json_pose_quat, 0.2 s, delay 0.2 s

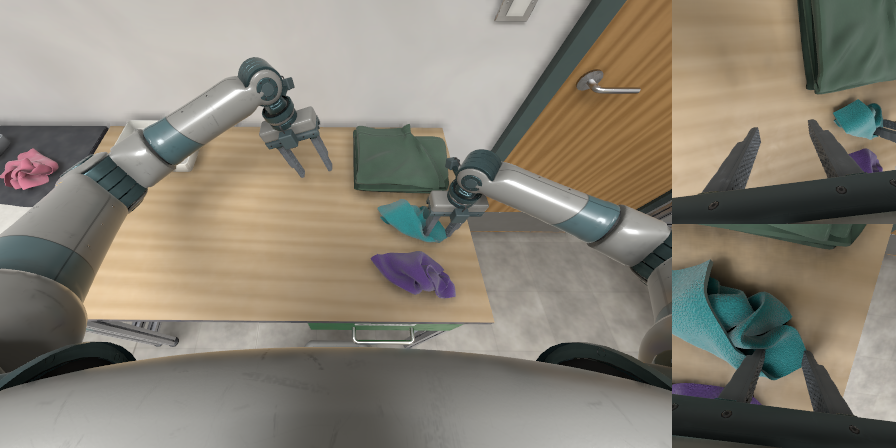R 497 -293 816, 0 0 -100, 0 -100 0, 53. L 617 57 948, -1 -34 -94, 0 -94 34, 69. Base. Head 0 60. Camera 122 -1 1510, 50 0 -87, 0 -100 0
{"right": {"position": [0.497, -0.293, 0.816], "rotation": [0.002, -1.000, 0.002, 0.001], "gripper": 0.053}, "left": {"position": [0.617, 0.057, 0.948], "rotation": [0.172, 0.985, -0.002, -0.002], "gripper": 0.069}, "base": [0.000, 0.000, 0.000], "head": [0.001, 1.045]}

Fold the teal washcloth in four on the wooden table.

{"right": {"position": [0.497, -0.292, 0.812], "rotation": [0.001, -1.000, 0.001, 0.002], "gripper": 0.049}, "left": {"position": [0.617, 0.056, 0.948]}}
